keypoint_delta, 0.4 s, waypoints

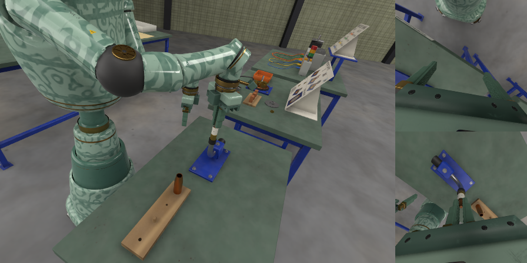R 113 339 536, 0 100 0, 49 0 -87, 9. L 17 481 780, 0 100 0, 11 0 99, 110. Base. Camera 1376, 8 58 81, 99 -14 0

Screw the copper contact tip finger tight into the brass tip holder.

R499500500524500498477500503 L500500500 B500500500
